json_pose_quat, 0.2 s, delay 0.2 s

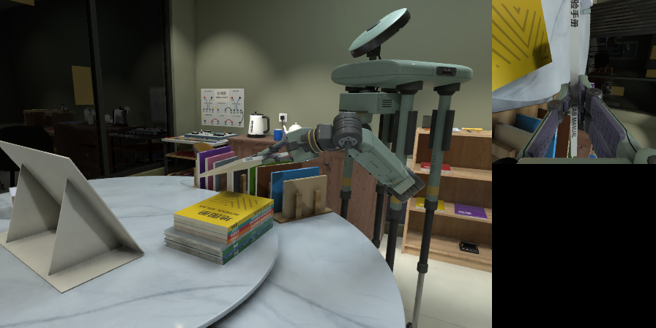R 748 184 211, 43 -82 -37, 12 -36 93, 10. Base. Camera 1203 956 379, -44 -88 -21, -90 45 1
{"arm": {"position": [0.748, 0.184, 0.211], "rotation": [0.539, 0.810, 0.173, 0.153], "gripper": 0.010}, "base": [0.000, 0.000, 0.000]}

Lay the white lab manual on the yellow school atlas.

{"arm": {"position": [0.770, 0.253, 0.156], "rotation": [0.638, 0.720, 0.202, 0.182], "gripper": 0.000}}
